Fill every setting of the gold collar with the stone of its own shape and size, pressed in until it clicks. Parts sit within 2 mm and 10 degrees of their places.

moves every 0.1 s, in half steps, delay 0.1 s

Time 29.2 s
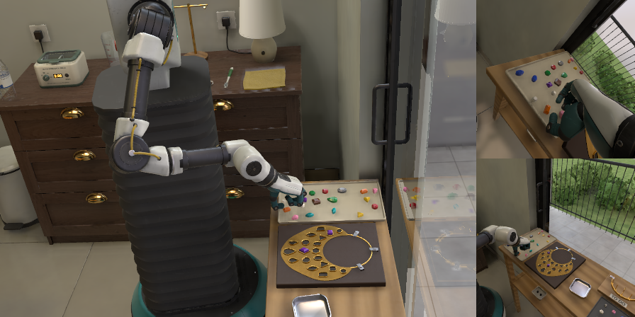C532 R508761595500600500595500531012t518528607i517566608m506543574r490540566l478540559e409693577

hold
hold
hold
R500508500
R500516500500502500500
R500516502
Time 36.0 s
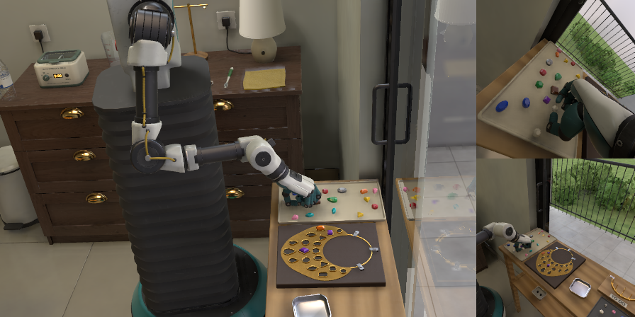C532 R518765600500600500600500492011t518529606i518566608m506544574r490540566l479539559e415709602

Rt500505500i500495500
hold
Ri500495500
Ri501495500
Ri501495500
Rt500497500i501495500
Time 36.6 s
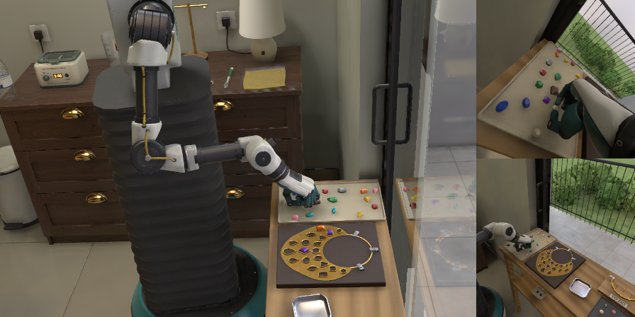C532 R518765600500600500600500492003t518534606i519559608m506544574r490540566l479539559e415709602

Rt500496500i500495500
Ri500495500
Rt500499500i500498500
Rt500504499i500499499m500500499l500501500
Rt500506498i500498498m500500497r500500497l501501498
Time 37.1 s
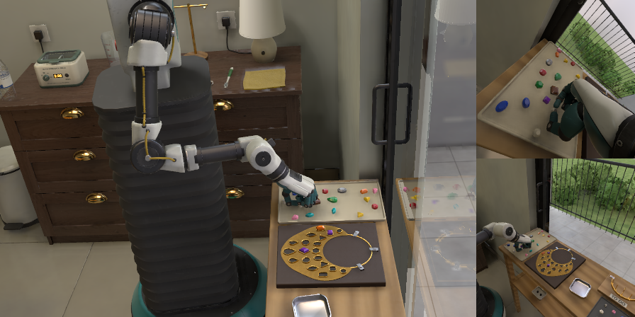C532 R518765600500600500600500492004t518530606i519553608m506544574r490540566l479539559e415709602

hold
R500490502i501495497m500500497r500500497l501500497
R502474502m500500497r500500497
R510460488500502500500t500502498m500500497r500500497l500500498
R526458464500506500500m500500497r500500497l500500498
